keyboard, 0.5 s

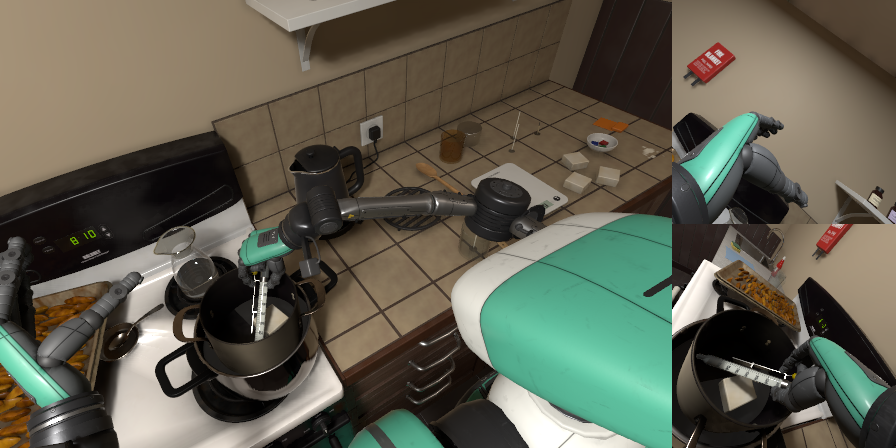R -208 600 449, -22 97 2, -97 -22 -3, 11, tips 16 28 125, 16 62 125, 6 45 62, -10 44 56, -22 42 51. L -310 297 258, 19 -17 97, 90 43 -10, 96, tips 15 12 123, 21 -106 124, 4 -106 125, -13 -107 122, -28 -104 102. Camera 794, -7 71 70, 100 10 0

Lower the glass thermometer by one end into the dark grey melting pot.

R> z5 thumb -1 -23 6 index -3 21 7
